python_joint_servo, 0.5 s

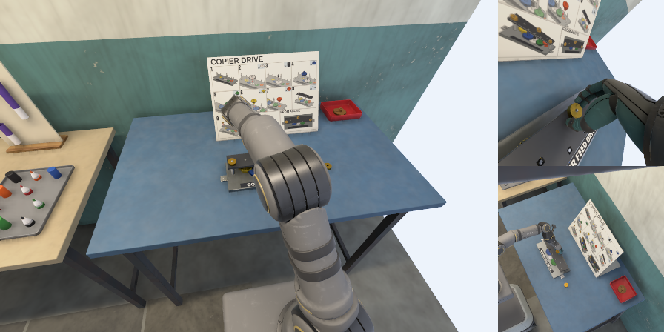R joints -27 28 -20 84 -30 67 93, 545 3 75, 0 0 -100, 32 -95 0, 31, tips 13 17 105, 20 61 106, 6 61 106. Torso joints 441. Base. Head -9 47. Camera 19 146 573, 68 -11 -73, -16 -99 0
arm.servo_j([-0.475, 0.486, -0.341, 1.464, -0.525, 1.169, 1.625])
arm.gripper.move(0.031)
arm.move_thumb(0.013, 0.017, 0.105)
arm.move_index(0.020, 0.061, 0.106)
arm.move_middle(0.006, 0.061, 0.106)
torso.move(0.441)
base.move(0.000, 0.000, 0.000)
head.move(-0.161, 0.814)

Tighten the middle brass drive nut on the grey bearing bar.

arm.servo_j([0.040, 0.206, 0.036, 1.822, -0.121, 0.474, 0.178])
arm.gripper.move(0.033)
arm.move_index(0.020, 0.062, 0.106)
arm.move_middle(0.006, 0.062, 0.106)
